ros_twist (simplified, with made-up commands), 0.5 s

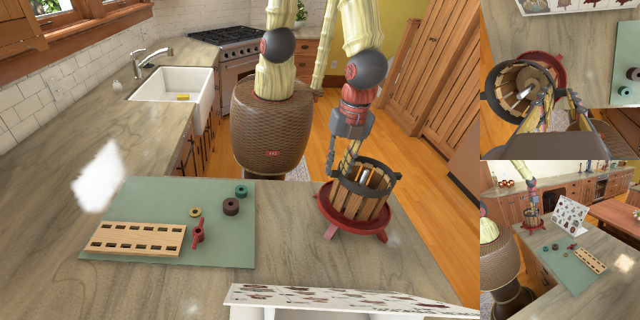R 490 144 208, 1 3 -100, -4 -100 -3, 29. Base. Camera 1028 -127 653, -79 -1 -62, -2 100 1

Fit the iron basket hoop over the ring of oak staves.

twist: {linear: {x: 0.000, y: 0.000, z: -0.004}, angular: {x: 0.00, y: 0.00, z: 0.00}}
gripper: {position: 0.000}
cmd_vel: {linear: {x: 0.000, y: 0.000}, angular: {z: 0.000}}
